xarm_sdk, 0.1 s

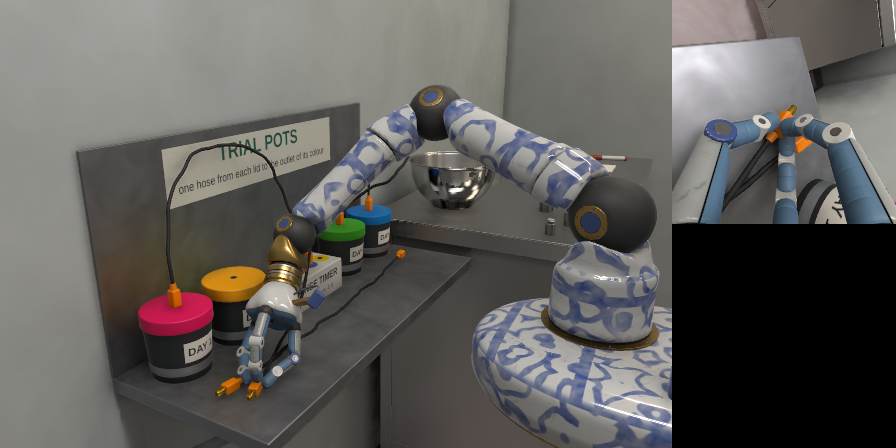R 488 277 21, -21 73 -65, 74 55 38, 6, tips 0 -14 146, 4 2 142, -11 10 146. Base. Camera 1 855 484, 49 -82 -29, -86 -51 -2
arm.set_servo_cartesian([488.2, 276.9, 20.6, 149.5, -41.0, 147.6])
arm.set_gripper_position(34)
arm.move_thumb(0.0, -13.5, 145.7)
arm.move_index(3.9, 2.2, 141.7)
arm.move_middle(-10.7, 9.9, 145.5)
base.move(0.0, 0.0, 0.0)

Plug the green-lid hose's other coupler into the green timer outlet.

arm.set_servo_cartesian([488.4, 276.5, 27.3, 149.4, -40.8, 147.9])
arm.set_gripper_position(0)
arm.move_thumb(0.0, 1.3, 137.9)
arm.move_index(-7.1, -3.8, 134.7)
arm.move_middle(6.6, -4.2, 133.4)
